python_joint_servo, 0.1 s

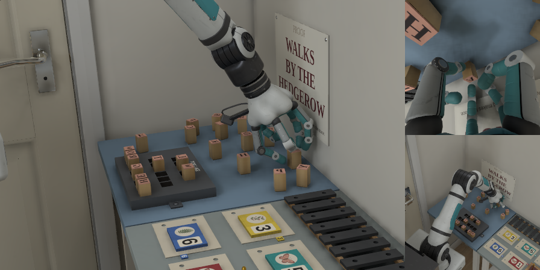R joints -6 47 93 -39 17 46, 746 29 44, 46 -13 -88, 88 -4 47, 35, tips 0 -35 146, 26 -9 108, 12 16 147, -14 16 145, -26 -8 108. Torso joints 670. Camera 107 -1126 559, 33 88 -34, 93 -37 -6
arm.servo_j([-0.108, 0.814, 1.631, -0.682, 0.292, 0.797])
arm.gripper.move(0.035)
arm.move_thumb(0.000, -0.035, 0.146)
arm.move_index(0.026, -0.009, 0.108)
arm.move_middle(0.012, 0.016, 0.147)
arm.move_ring(-0.014, 0.016, 0.145)
arm.move_little(-0.026, -0.008, 0.108)
torso.move(0.670)

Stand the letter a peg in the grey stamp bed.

arm.servo_j([-0.107, 0.824, 1.625, -0.688, 0.288, 0.802])
arm.gripper.move(0.034)
arm.move_middle(0.011, 0.016, 0.147)
arm.move_ring(-0.012, 0.016, 0.148)
arm.move_little(-0.026, -0.008, 0.109)
